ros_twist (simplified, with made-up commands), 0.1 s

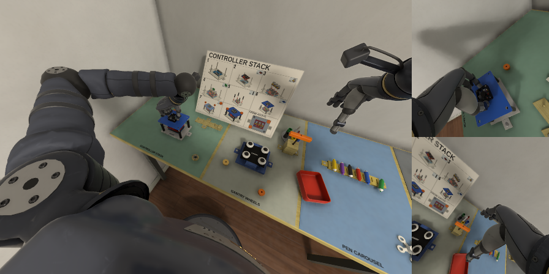R 524 -158 1093, 0 0 -100, 100 0 0, 96, tips 15 -12 123, 21 106 124, 4 106 125, -13 107 122, -28 104 102. L 449 372 915, 0 -1 -100, 1 -100 1, 22, tips 15 -21 125, 16 -71 125, 7 -45 63, -11 -43 56, -22 -42 51. Head 27 53. Camera 116 34 1362, 53 27 -80, 45 -89 0

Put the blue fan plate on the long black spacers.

right_twist: {linear: {x: 0.000, y: 0.000, z: 0.000}, angular: {x: 0.00, y: 0.00, z: 0.00}}
right_gripper: {position: 0.096}
right_thumb: {thumb_x: 0.000, thumb_y: 0.000, thumb_z: 0.000}
right_index: {index_x: 0.000, index_y: 0.000, index_z: 0.000}
right_middle: {middle_x: 0.000, middle_y: 0.000, middle_z: 0.000}
right_ring: {ring_x: 0.000, ring_y: 0.000, ring_z: 0.000}
right_little: {little_x: 0.000, little_y: 0.000, little_z: 0.000}
left_twist: {linear: {x: 0.001, y: -0.002, z: -0.018}, angular: {x: 0.00, y: 0.00, z: 0.00}}
left_gripper: {position: 0.007}
left_thumb: {thumb_x: 0.000, thumb_y: 0.000, thumb_z: 0.000}
left_index: {index_x: 0.000, index_y: 0.000, index_z: 0.000}
left_middle: {middle_x: 0.000, middle_y: 0.000, middle_z: 0.000}
left_ring: {ring_x: 0.000, ring_y: 0.000, ring_z: 0.000}
left_little: {little_x: 0.000, little_y: 0.000, little_z: 0.000}
head: {pan: 0.00, tilt: 0.00}
